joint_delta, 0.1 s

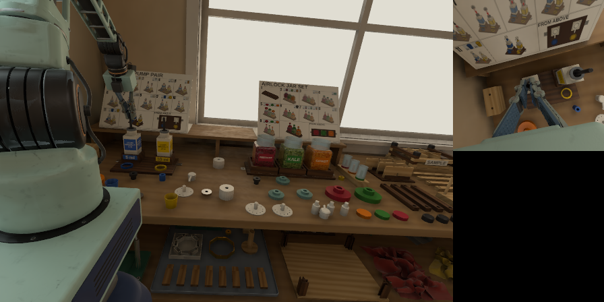R joints -26 35 -17 88 8 35 8, 671 133 1080, 40 0 -91, 1 -100 0, 8. Torso joints 443. Base. Camera -259 -239 1289, 94 -5 -35, -2 -100 8

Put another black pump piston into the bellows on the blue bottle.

R502504502502501494499492 B500500500
